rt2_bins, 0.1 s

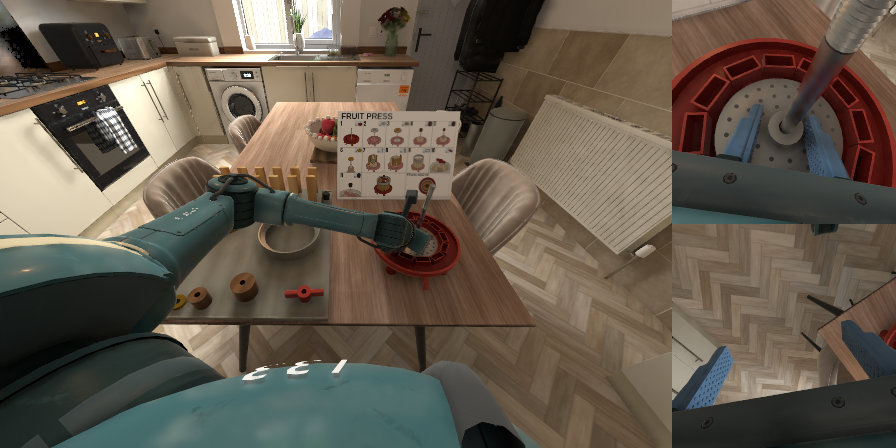R 327 -352 342, 0 0 -100, 0 100 0, 110. L 584 27 65, 73 -24 -64, -32 -95 -1, 42. Base. Head 26 43. Camera 104 36 507, 66 32 -68, 43 -90 0

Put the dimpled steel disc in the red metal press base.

0 128 128 128 128 128 128 0 128 128 128 128 128 128 138 128 128 128 128 128
